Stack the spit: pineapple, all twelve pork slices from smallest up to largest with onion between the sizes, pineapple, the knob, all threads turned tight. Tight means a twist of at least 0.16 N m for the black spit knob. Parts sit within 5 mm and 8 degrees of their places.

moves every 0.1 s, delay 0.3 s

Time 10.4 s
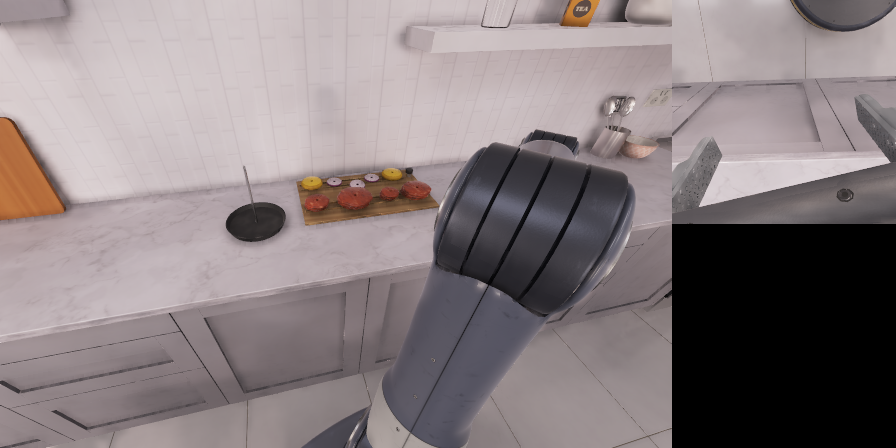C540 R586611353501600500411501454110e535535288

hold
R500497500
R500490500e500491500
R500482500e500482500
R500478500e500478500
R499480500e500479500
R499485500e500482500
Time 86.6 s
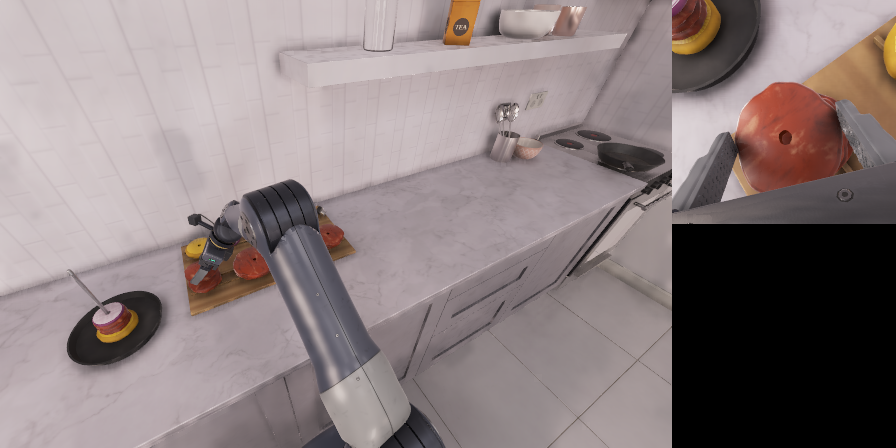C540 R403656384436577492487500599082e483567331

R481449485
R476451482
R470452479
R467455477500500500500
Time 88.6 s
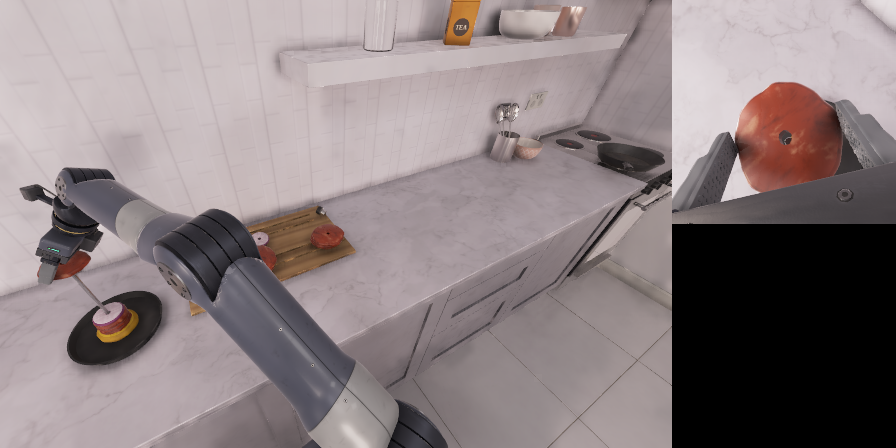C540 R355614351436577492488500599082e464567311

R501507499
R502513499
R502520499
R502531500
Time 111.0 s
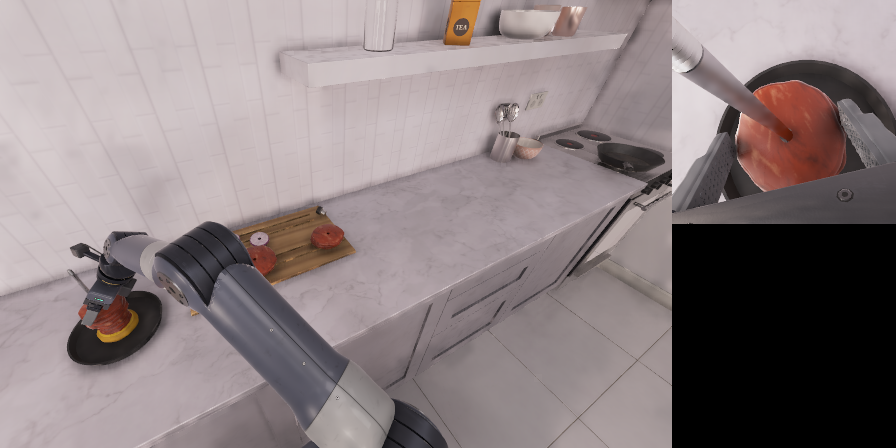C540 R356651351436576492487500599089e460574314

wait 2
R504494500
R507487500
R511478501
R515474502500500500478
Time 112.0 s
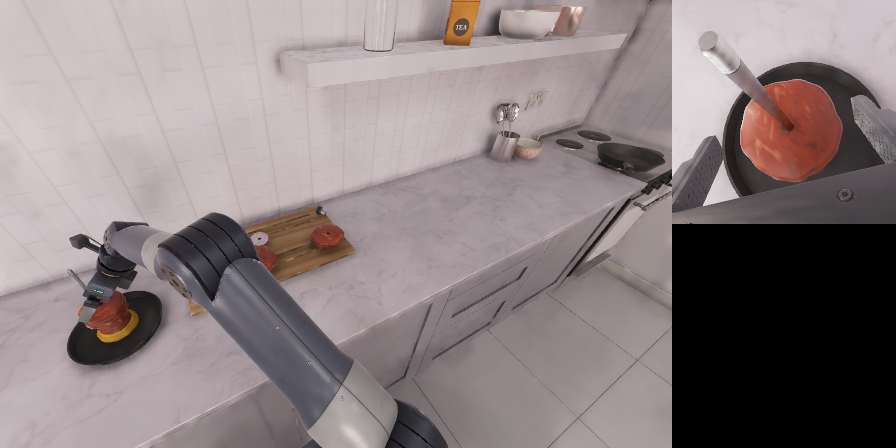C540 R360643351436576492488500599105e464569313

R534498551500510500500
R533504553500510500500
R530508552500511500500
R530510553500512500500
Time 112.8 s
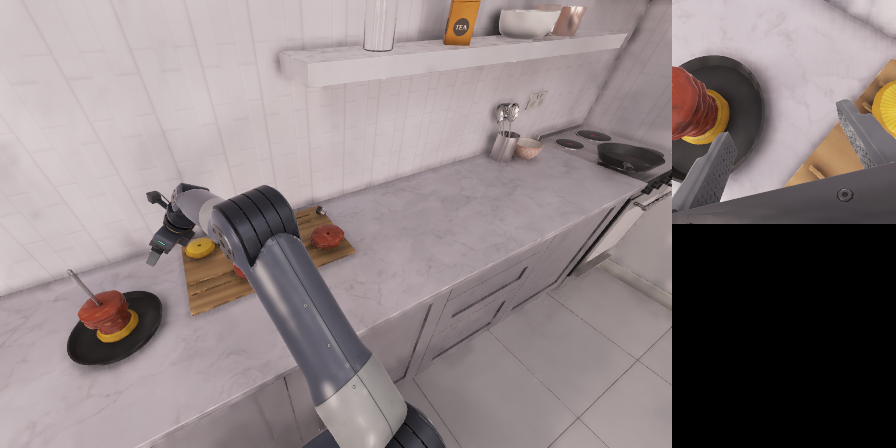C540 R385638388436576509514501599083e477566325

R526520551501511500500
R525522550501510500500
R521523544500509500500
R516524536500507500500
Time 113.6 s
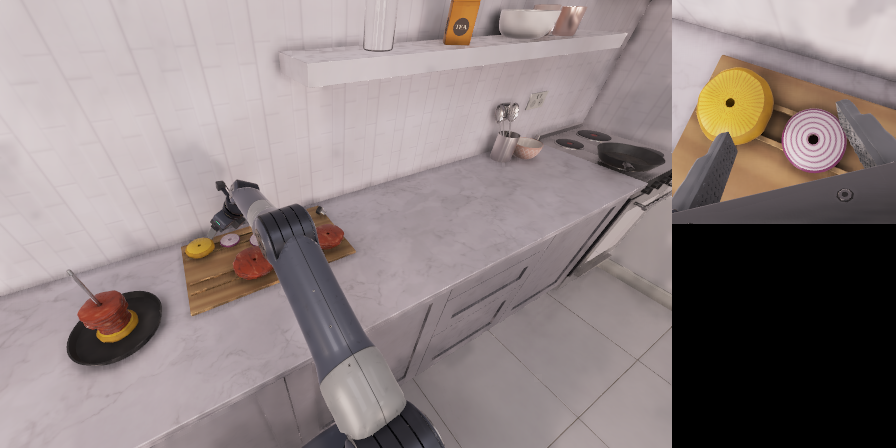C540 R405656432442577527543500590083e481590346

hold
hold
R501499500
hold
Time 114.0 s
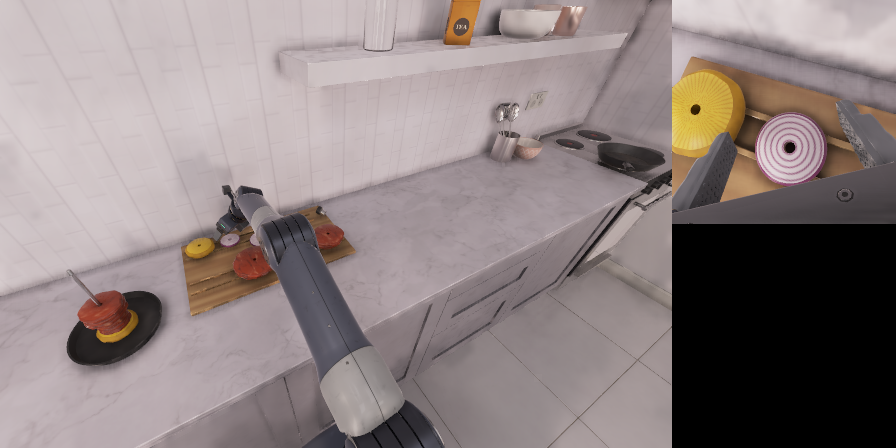C540 R406662436443577530546500589083e481595348

R501505498
R502514496
R502519495500500500497
R502517497
R501511498
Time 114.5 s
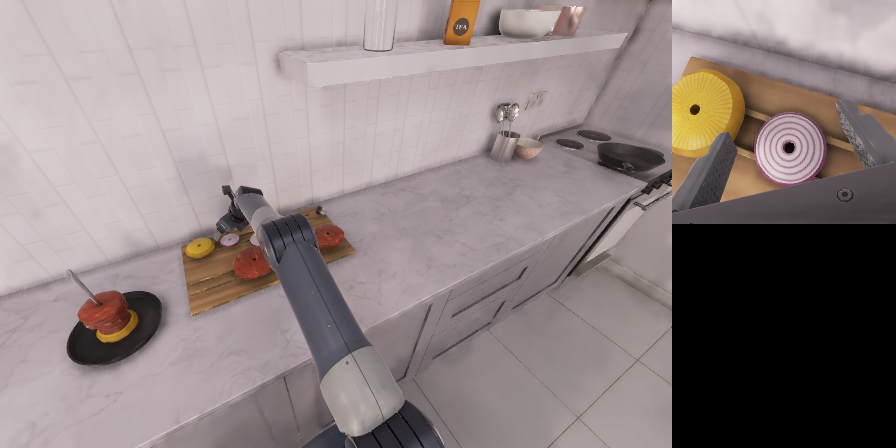C540 R406662435443577530546500589083e481595348

R501506499500500500497
hold
R501500500500500500497
hold
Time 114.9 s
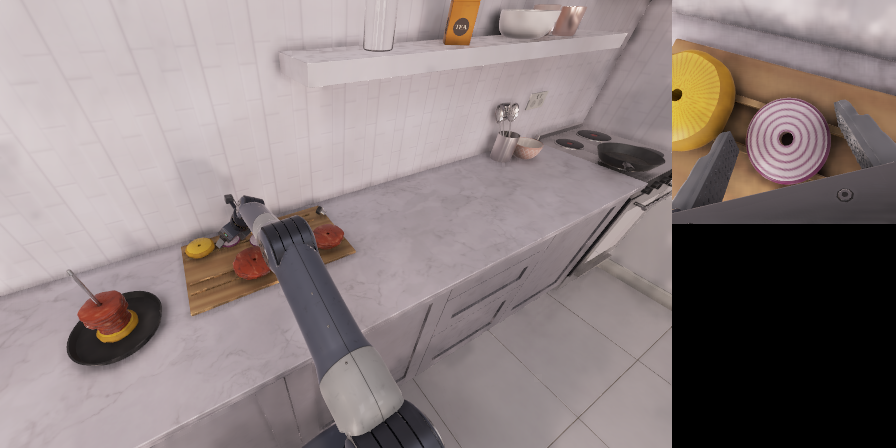C540 R406670434443577530546500589080e480597348

R501499499500500500497
hold
R501499499500500500497
hold
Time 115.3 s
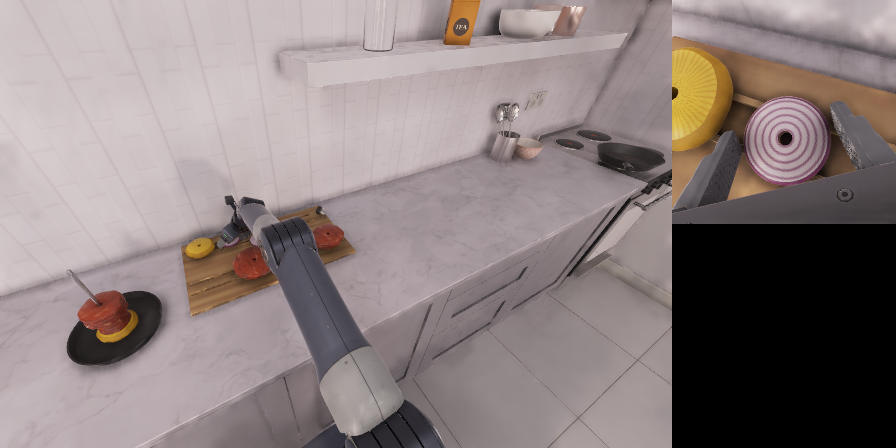C540 R406671435443577530546500589074e480598348

R501499500500500501497
hold
R501499499500500500500
R501498499
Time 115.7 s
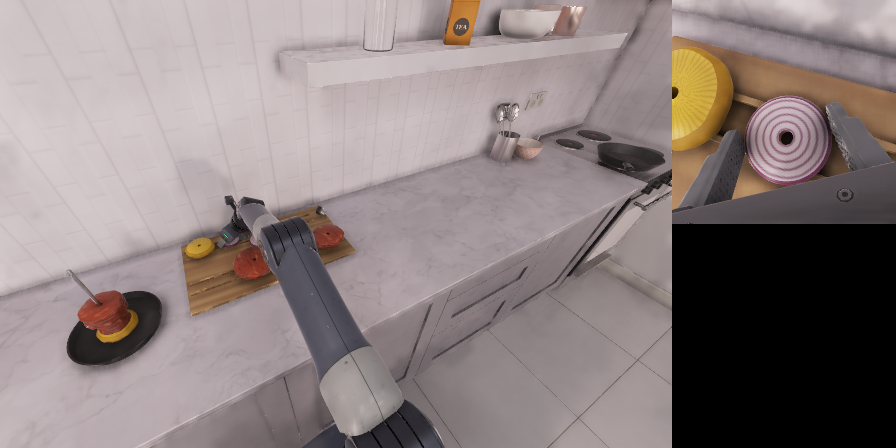C540 R406671434443577530546500589068e480598348

R501495499500500500497
R501491500500500500496
R501485499500500500508
R501481499
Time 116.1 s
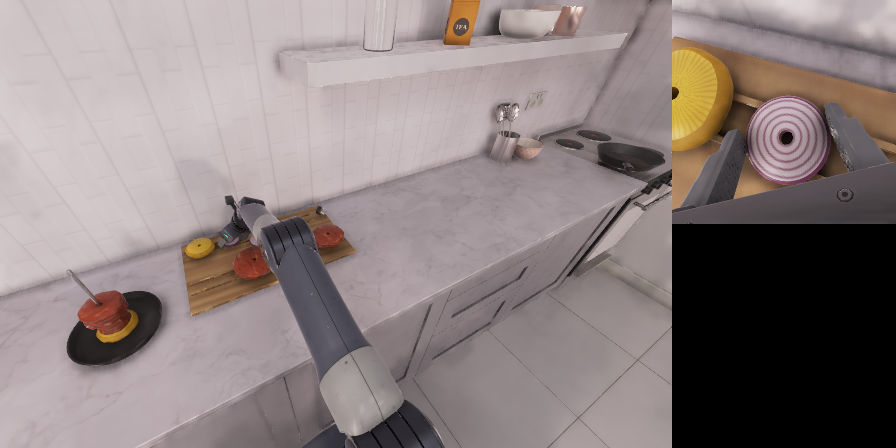C540 R406671434443577530546500589065e480598348

R501482499500500500508
R501488500
R501492500
hold
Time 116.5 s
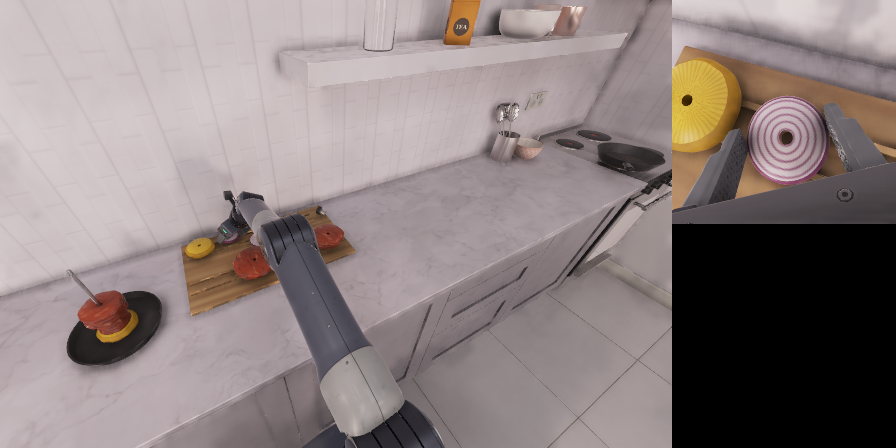C540 R406665434443577530546500589064e481595348

R501499499
hold
hold
hold
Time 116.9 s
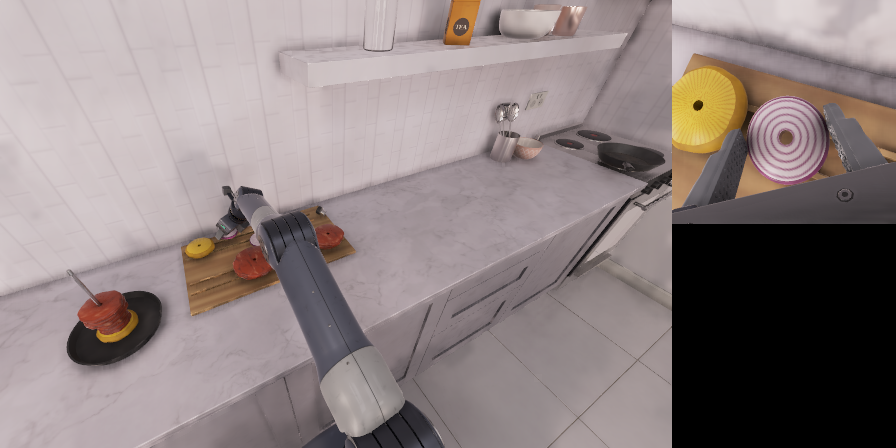C540 R406662435443577530546500589063e481594347

hold
hold
R500499499
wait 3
R499487497500499500500
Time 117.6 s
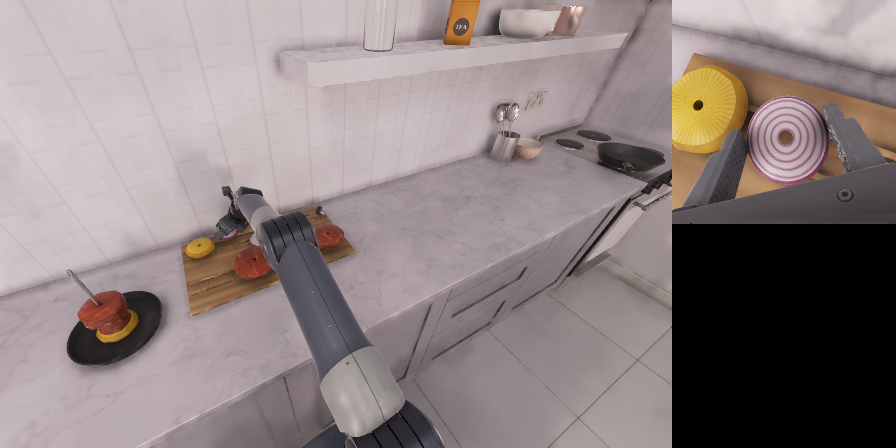C540 R406662434443577530546500589063e481594347

R497473492500497500500
R492461484500495500500
R486456476500493500500
R481454468500492500500
R478454463500491501500
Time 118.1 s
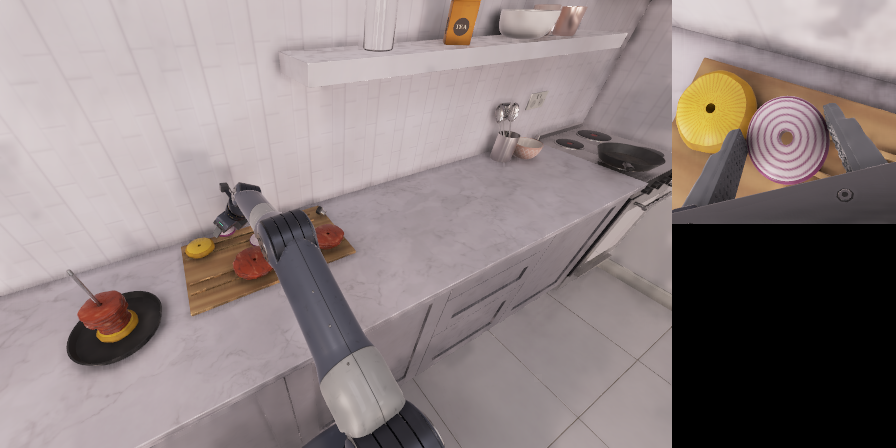C540 R405656433443577529544500590063e481591346

R476457459500490501500
R474461456500489500500
R473464453500489500500
R472467452500489500500
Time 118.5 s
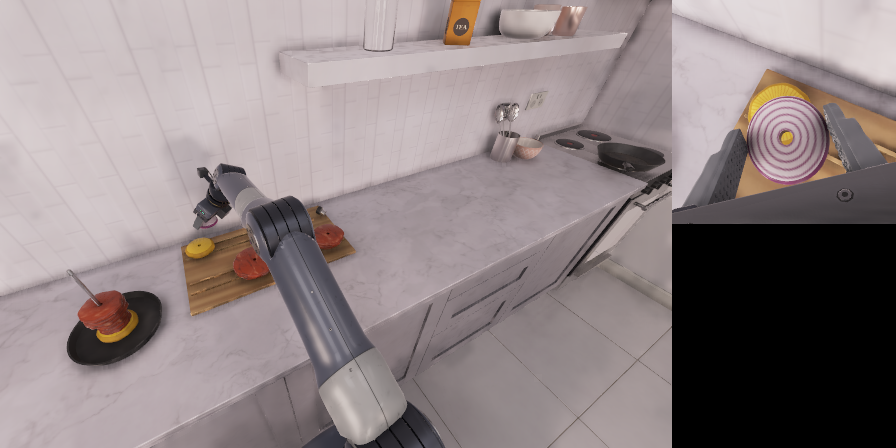C540 R397637420439576522534500594063e480579339

R472471452499489500500
R471474451499489500500
R470477449500490500500
R470482448500490500500
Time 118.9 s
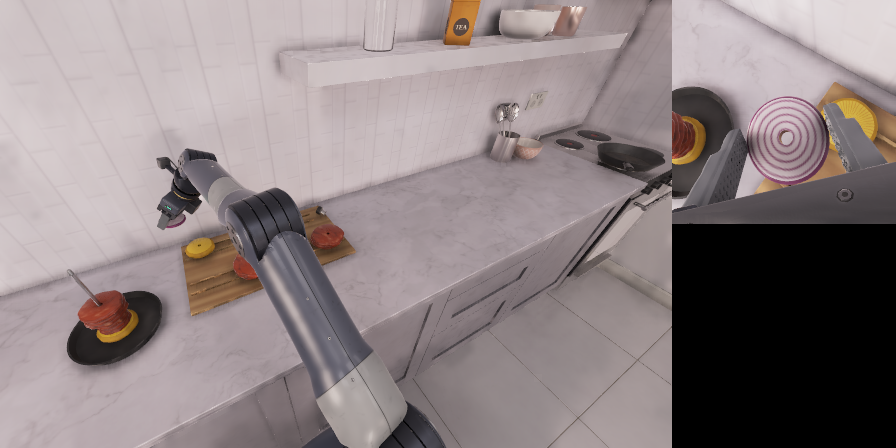C540 R385622400437577512518499598063e477570329

R469486447500490501500
R470491448500491501500
R473498452500492500500
R476503457500493500500
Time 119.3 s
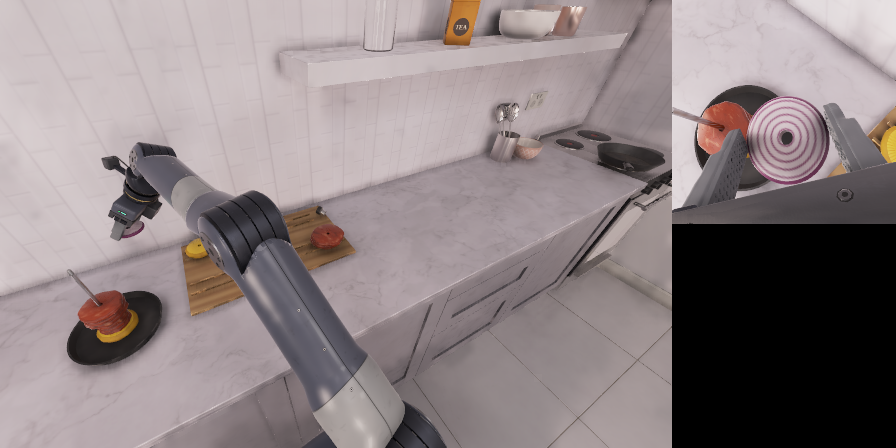C540 R372612378436577502502500600063e472566321

R483507469499495500500
R489508478499497500500
R496505489
R500501496
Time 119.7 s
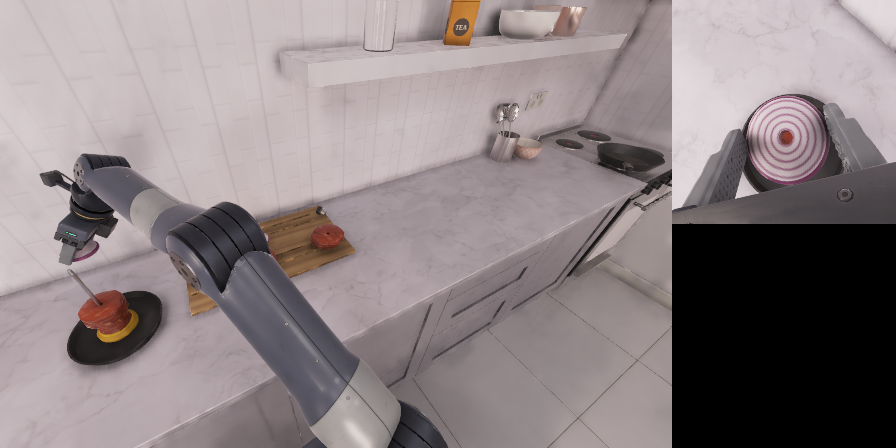C540 R359611357436577494490499600063e466566313

R502498499500500501500
hold
hold
hold
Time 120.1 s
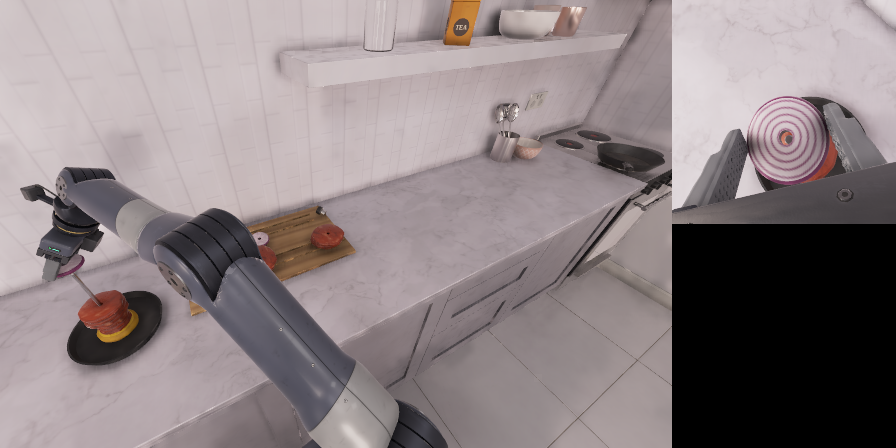C540 R356614351437577492488500599063e465567311

R501499500
R501500500
R501503499
R501505499
R501506499
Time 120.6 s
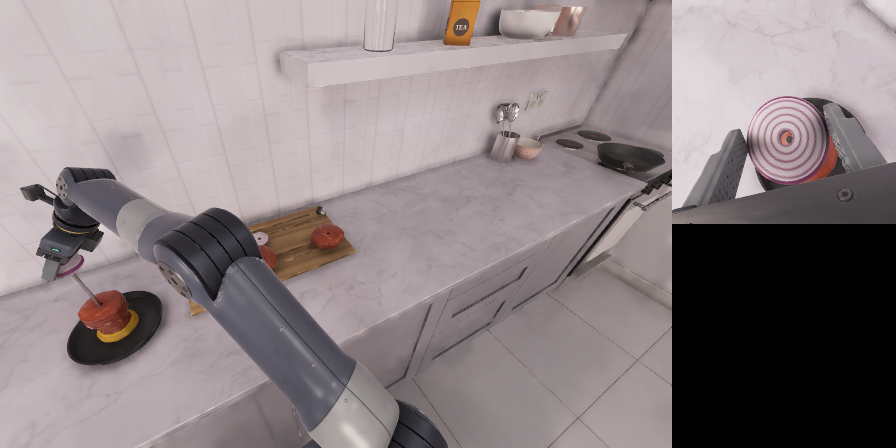C540 R356614351436576492487500599063e465566311

R501511499
R502517499
R502526499
R502536500
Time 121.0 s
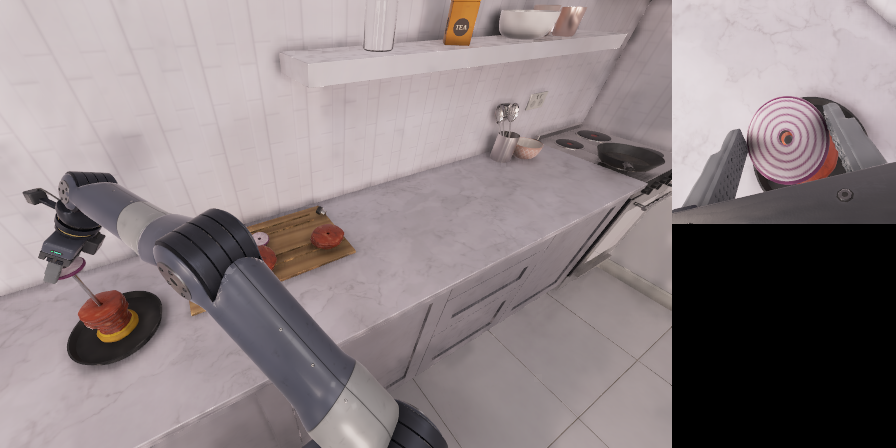C540 R355616351436577492487500599063e464567311

R502541500
R502540500
R502533499
R502528499
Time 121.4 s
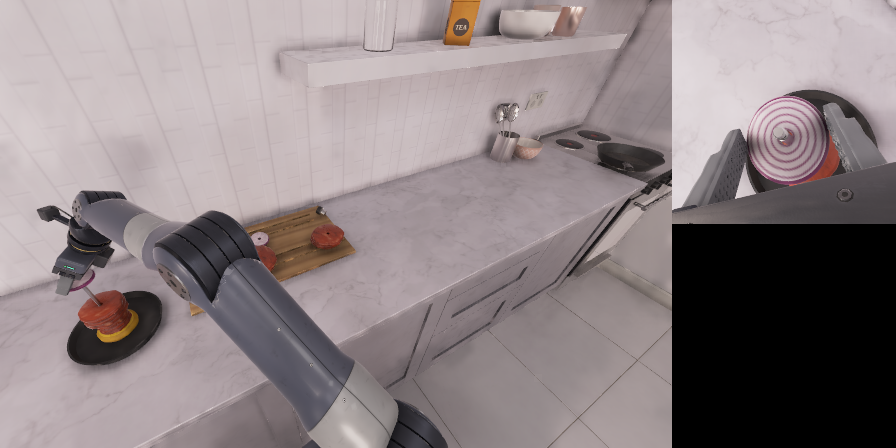C540 R355628351436576492487500599063e463568312

R502519499
R502513499
R502507500501500500517
R501502500
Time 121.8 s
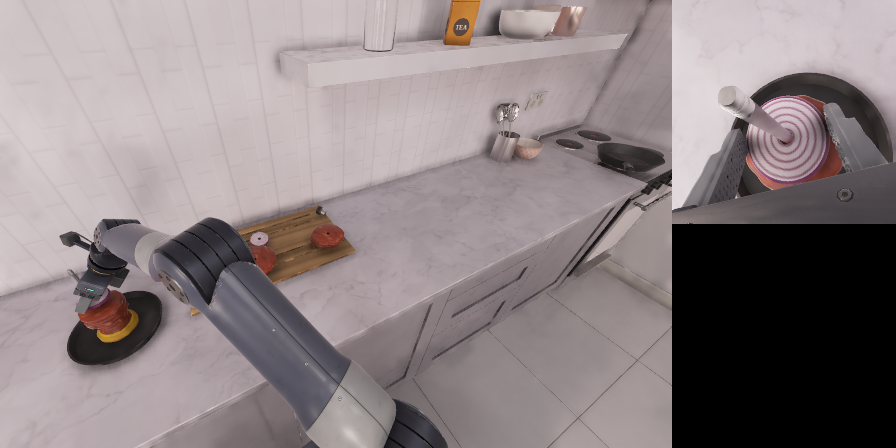C540 R355644351436576492487500599063e461572313

R501499499500500500500
hold
hold
hold
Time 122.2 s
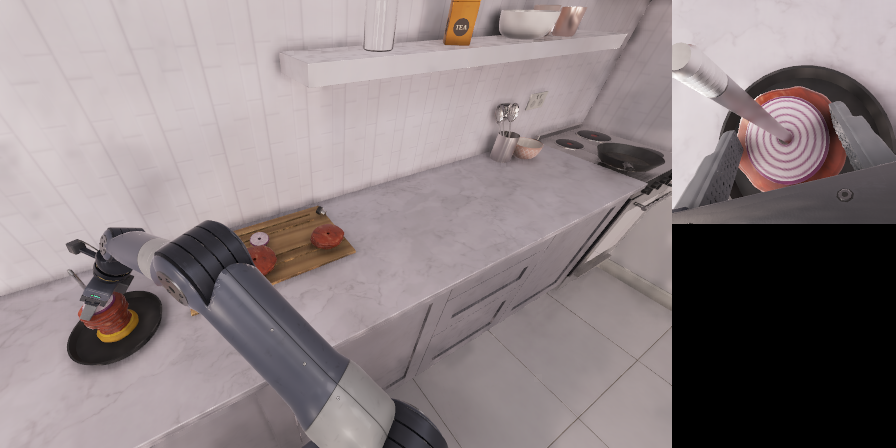C540 R355648351436577492487499599077e460574314

hold
R504494500
R508487500
R512479501
R516474503501500500460
R526473508506501499460
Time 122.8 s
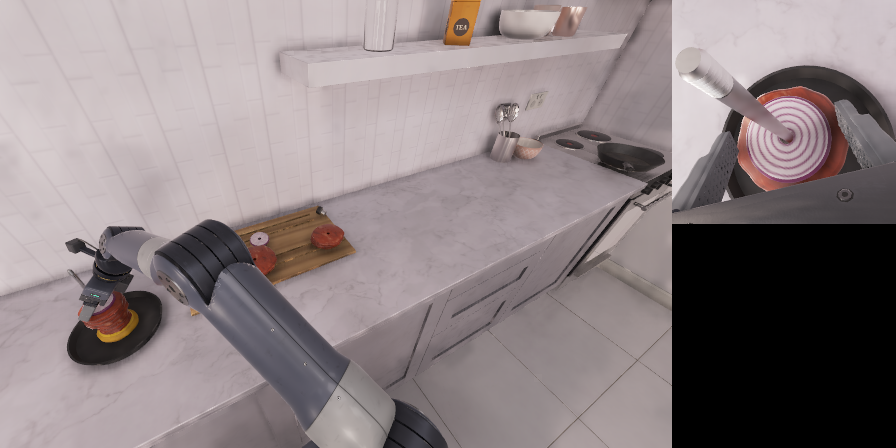C540 R356646351436577492487500599080e461573314

R537475513513502498460
R550481519519503496460
R559489525521503494468
R564495529523501492500
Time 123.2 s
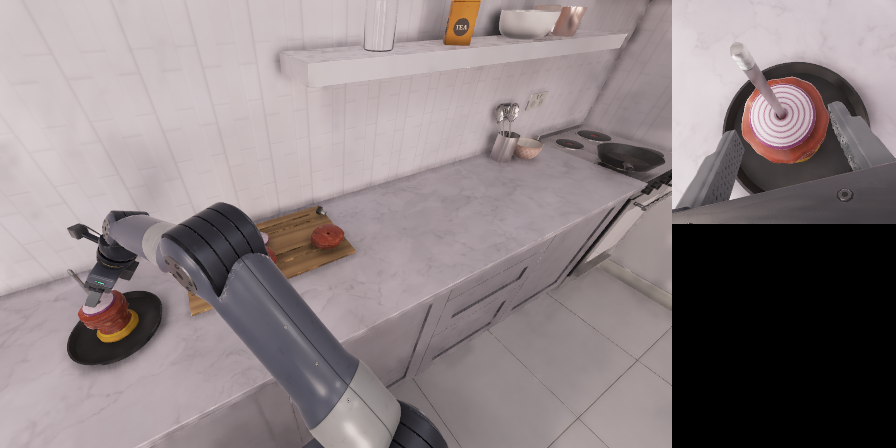C540 R365636353437577498488493599066e467565312

R566499530525500492500
R566501529526498492500
R566502529525497491500
R564503529520500495500
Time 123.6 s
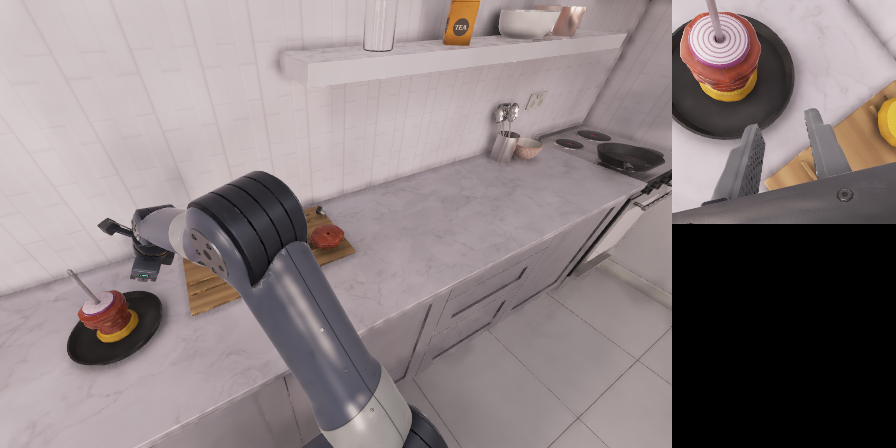C540 R390632365444579525489462592030e481550305

R565505529516504499500
R563506528512507502500
R563507529509509504500
R563507530509511505500
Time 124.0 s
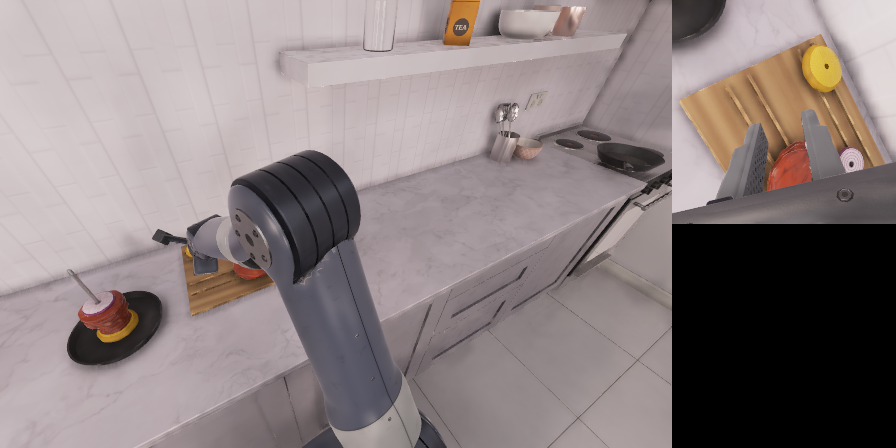C540 R418633377450570550484435575030e494543301

R564507530510511505500
R566508530511509502500
R564510529512506498500
R562511529513502494500
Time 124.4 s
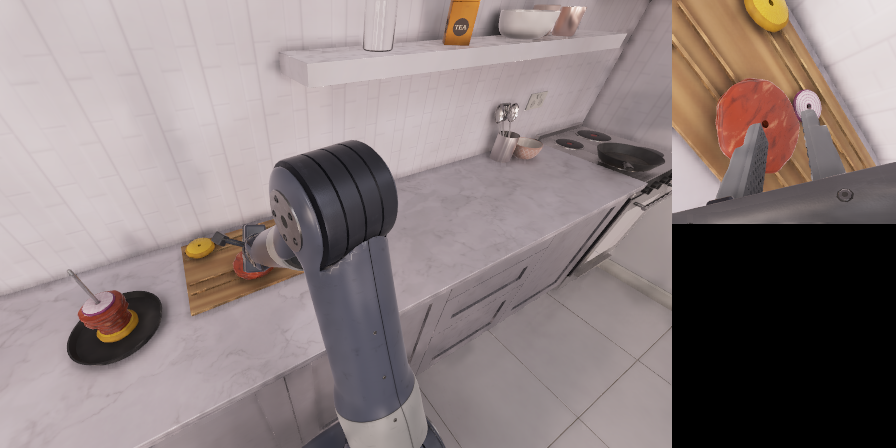C540 R444637390454558567498424565030e503541303

R562513528514498492500
R560514528513497492500
R559516528511497493500
R552517526509497495500
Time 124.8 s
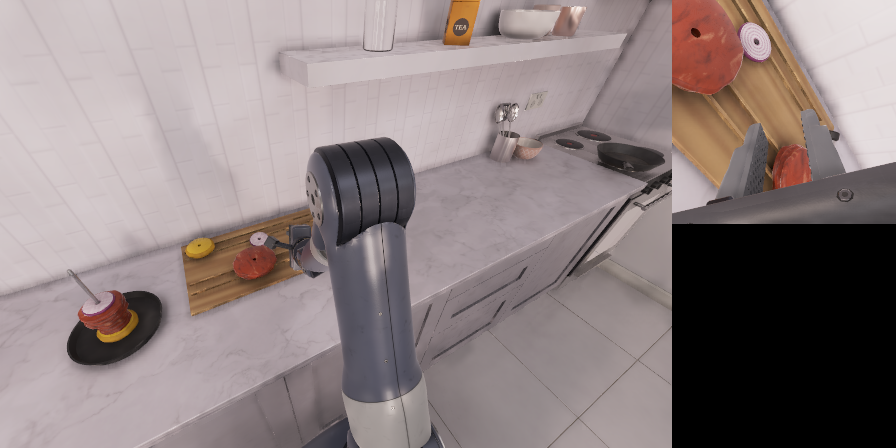C540 R472641403460546579498413550030e509543312

R544518522508497497500
R530519517505497498500
R517518513503497498500
R508512507
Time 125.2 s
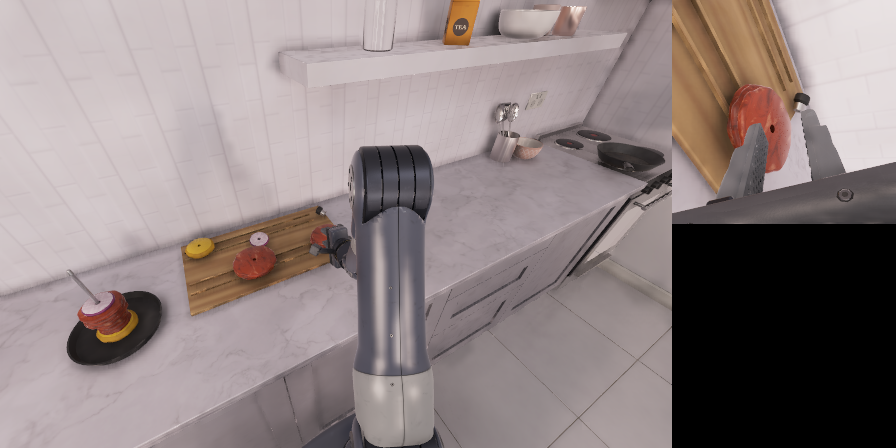C540 R496649415459537583488407535030e520551327

R503504502
hold
hold
hold
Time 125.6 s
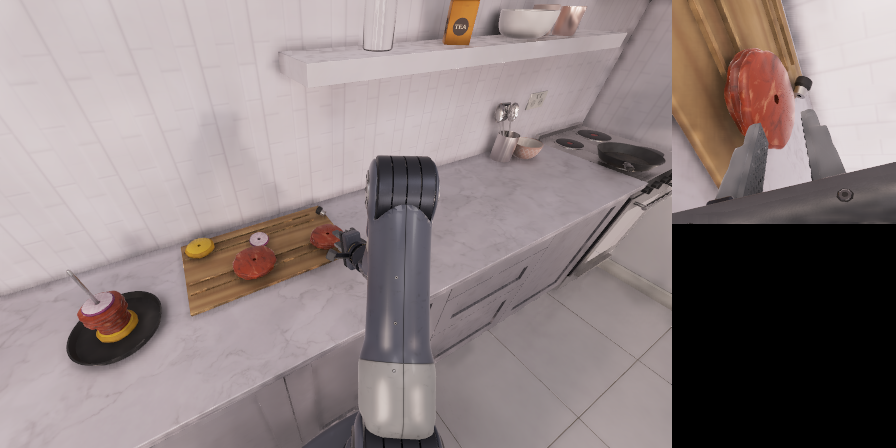C540 R502655419457534583484406531030e527559336

R500499499
hold
R499499499
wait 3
R500509501
